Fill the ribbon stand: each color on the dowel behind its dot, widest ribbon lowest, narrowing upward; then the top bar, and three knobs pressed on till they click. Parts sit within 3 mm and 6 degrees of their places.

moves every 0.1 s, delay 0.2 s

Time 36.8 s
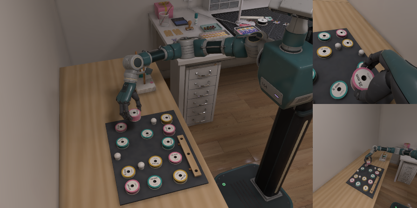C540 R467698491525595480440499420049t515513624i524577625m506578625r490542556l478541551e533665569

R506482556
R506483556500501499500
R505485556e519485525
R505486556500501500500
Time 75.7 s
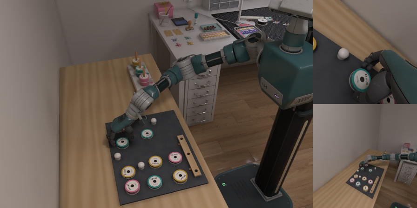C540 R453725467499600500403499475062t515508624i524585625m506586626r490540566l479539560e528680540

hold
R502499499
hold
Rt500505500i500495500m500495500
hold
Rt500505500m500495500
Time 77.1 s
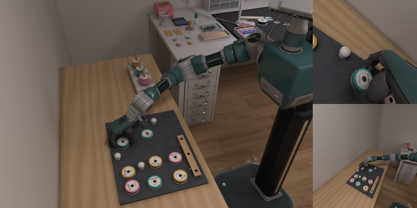C540 R454726467499600500403499475049t515513624i524577625m506578625r490540565l479539558e528681540

R501484503t501515498r500500497
R502474513i500492499l501500498
R504468529r500500497l500500498
R506467544
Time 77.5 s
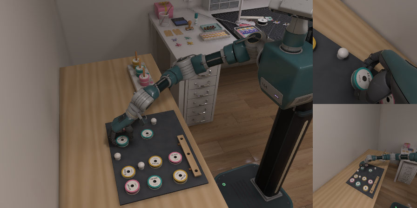C540 R454720469498600500403498475049t515514624i524577625m506578625r490540561l479540555e528679542

R507468551r500501497l500500498
R508472553e512484545
R507475554r500501498l500501498e514482544
R507476555e517482543
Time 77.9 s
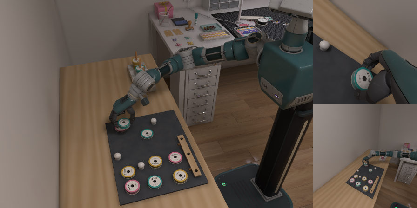C540 R456708488498600500403498475048t515514624i524577625m506578625r490541558l479540553e531674559

R507478555e520483541
R508480556r499501499l500501499
R507481556500499500500
R507482556
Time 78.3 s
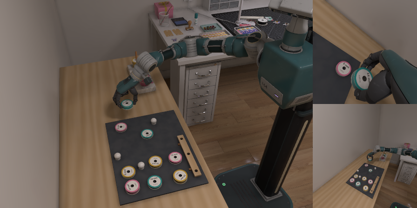C540 R459699510498600499403498475048t515514624i524577625m506578625r490541557l478541551e539666576

R508483557r500502499
R508483557
R508484558
R507485557500499499500
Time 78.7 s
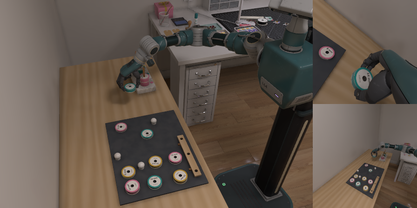C540 R462692536498600499403498474048t515514624i524577625m506578625r490543556l478542551e550659590

R508487558
R508489558
R508490559
R508491558
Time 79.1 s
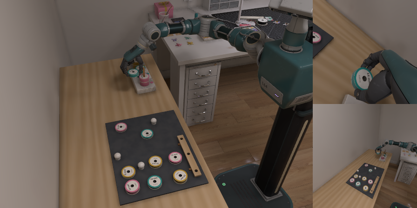C540 R464687557499600499404499473048t515514624i524577625m506578625r490543556l478542551e561650599

R508493558
R508498558500499500500
R508504557
R507509547
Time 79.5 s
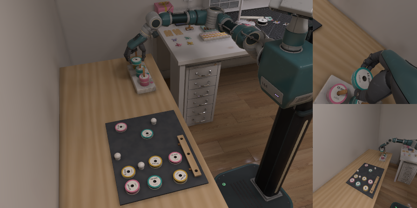C540 R467685581498600499404498473048t515514624i524577625m506578625r490543556l478542551e570642604

R505513531
R503512515
hold
R502501500
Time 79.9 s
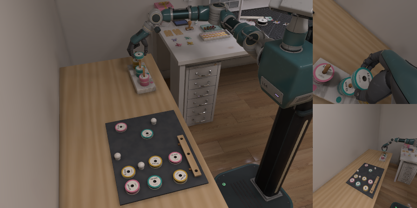C540 R468689595498600499404498473048t515514624i524577625m506578625r490543556l478542551e573639605

hold
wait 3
R501501498
R501503498
R502506498
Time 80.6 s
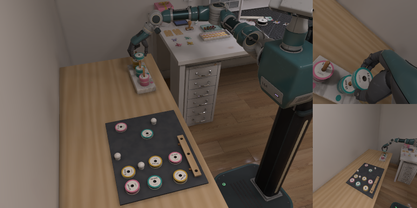C540 R468690595498600499404498473048t515514624i524577625m506578625r490543556l478542551e573639605

R502509499
R502515499
R501522499
R501528499
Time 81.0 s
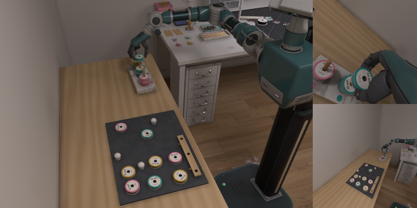C540 R468694595498600499404498473048t515514624i524577625m506578625r490543556l478542551e573639605

R501529499
R502523499
R501513499
hold
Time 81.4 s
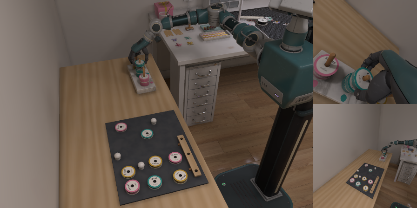C540 R468705595498600499404498473048t515514624i524577625m506578625r490543556l478542551e572641605

hold
hold
Rt501508499i499497499m500496499
Rt500499500i500499500m500499500
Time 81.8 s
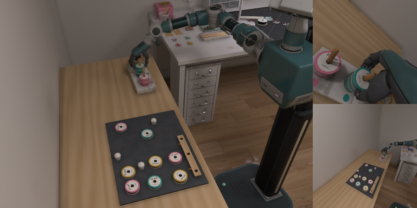C540 R468706595498600500404498473050t515513624i524577625m506579625r490543556l478542551e572642605

Ri500501500m500501500
R501498499t500499500i500502500m500502500
R501489499t500499500i500503500m500503500
R501479498t500498500i500503500m500503500
R503472495t500495500i500506500m500505500r500498504l500499503
R505473488t500497500r500499503
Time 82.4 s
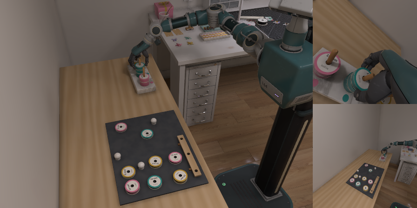C540 R468703595498600500404498473055t515511624i524580625m507581625r490543556l478542551e572641605

R509478472501499500500r500498507l501498506
R512485456501498500500r500500504e506496502
R516492445500497500500r500500504l500500503e504500502
R517496443500496500500r500500502l500500502
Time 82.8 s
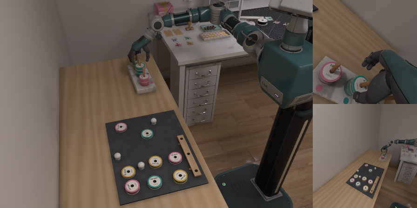C540 R471694585498600500404498472062t515508624i524585625m507585625r490541562l479539556e575638606

R517499442500496500500r500500502l500500502
R517501442500496500500i499500500
R516502442499495500500r500499501
R516502442500494500500r500499501
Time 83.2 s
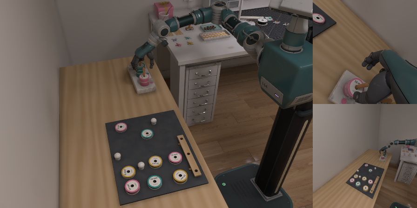C540 R477694562498600500406499467062t515508624i524585625m507585625r490542564l478539559e574639606

R517503442500494500500
R517504442500494500500r500499501
R517505442500494500500
R517505442500494500500
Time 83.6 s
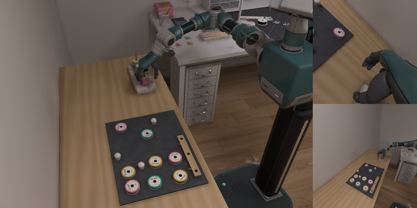C540 R483696539498600500409499459062t515508624i523585625m507585625r490540565l478539559e568645603

R517506442500494500500
R517506443499494500500
R517506443499493500500
R517506443500493500500
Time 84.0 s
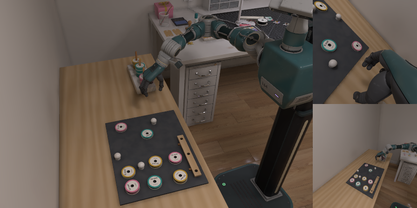C540 R490698516499600500412499452062t515508624i523585625m507585625r490540566l478539559e558656596

R517507442500493500500
R517508442500494500500
R516508443500494501500e472523462
R517509443500494501500
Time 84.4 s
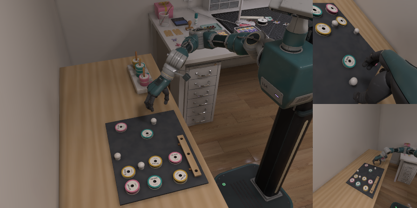C540 R497702491499600500418499443062t515508624i523585625m507585625r490540566l478539559e546668583

R517509443500493500500
R517509442500494500500
R516509443500494500500
R517510443500494500500
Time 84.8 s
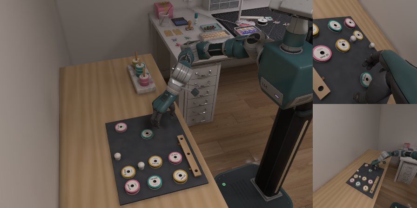C540 R502705471499600500423499437062t515508624i523585625m507585625r490540566l478539559e536676565

R517511444500495500500
R517511443499495500500
R517513444499496500500e494510451
R517514444500496500500
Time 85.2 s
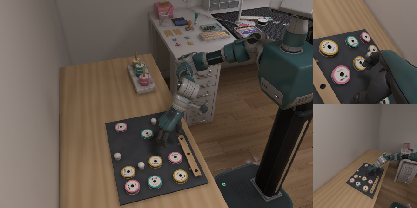C540 R509711445499600500428499430062t515508624i523585625m507585625r490540566l478539559e530683545

R516515446500496501500
R515517451
R511517466
R507515480499499500500
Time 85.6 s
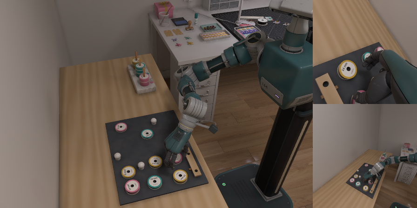C540 R514716427499600500431500427062t515508624i523585625m507585625r490540566l478539559e530687525

R503509492
hold
hold
hold
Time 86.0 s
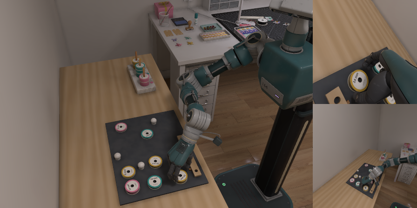C540 R515721421499600500432499427062t515508624i523585625m507585625r490540566l478539559e532689521

R500505500
R499510500500501500500
R499515500
R500513500
R501509500
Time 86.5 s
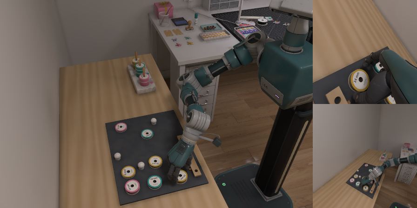C540 R515723422499600499431499427062t515508624i523585625m507585625r490540566l478539559e533690521

hold
hold
hold
Rt500506500i500494500m500495500
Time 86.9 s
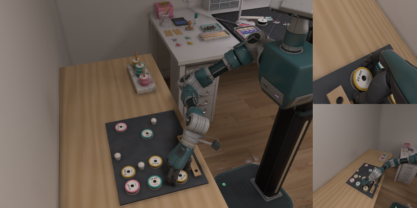C540 R515726422499600500431499427062t515508624i523585625m507585625r490540566l478539559e533691522

hold
Rm500495500
Rt500504500i500495500m500495500
Rt500499500m500495500
Rt500501500i500500501m500499500
Rt500507499i500499500m500499499r500500499
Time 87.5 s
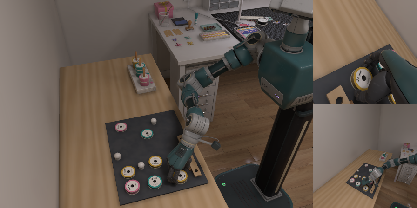C540 R515726422499600500431499427051t515513624i523579625m507579626r490540566l478539559e533691522

Rt501514499i500497500m500497499r500500497l501500498
Rt501516498i500494499m500494498
Rt501514499i499493499r500500497l501501497
R501495501t501514498i499491499m499491498r500500497
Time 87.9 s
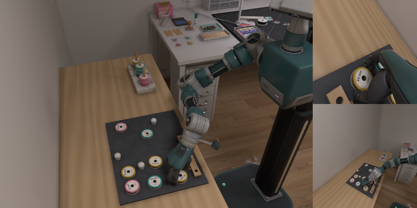C540 R515726422499600500431499427050t515515624i524579625m507579625r490540564l479539558e533691522

R500487503r500500497l500500498
R497479513r500500497l500500498e492489511
R493476529501501500500t501515498m500492499r500500497l500500498e491486526
R489476544501502500500
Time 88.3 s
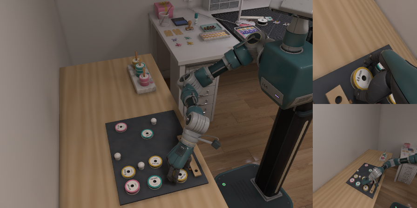C540 R514723423499600499431499427049t515514624i524578625m506578625r490540561l479540555e532689523

R487478552500502500500r500501498l500501498
R486481555500503500500
R486483555500504500500
R486484555501504500500r500501499l500501498
